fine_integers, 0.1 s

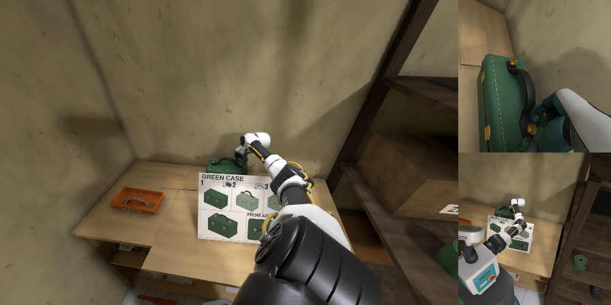R 413 -709 945, 0 0 -100, 97 -23 0, 14, tips 14 26 124, 16 67 125, 6 43 73, -10 40 66, -22 40 59. Base. Head -54 37. Camera 42 -78 1568, 47 -65 -60, -81 -58 0
41272,-70859,94532,24657,19458,-38,1380,1437,2634,12445,1553,6726,12549,621,4300,7349,-995,4021,6585,-2177,3970,5863,0,0,0,-9509,6406

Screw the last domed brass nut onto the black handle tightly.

41257,-70911,94554,24673,19435,-45,924,1537,3234,12445,1553,6226,12549,612,4313,7374,-995,4022,6600,-2077,3870,5963,-8,-2,-2,-9506,6407
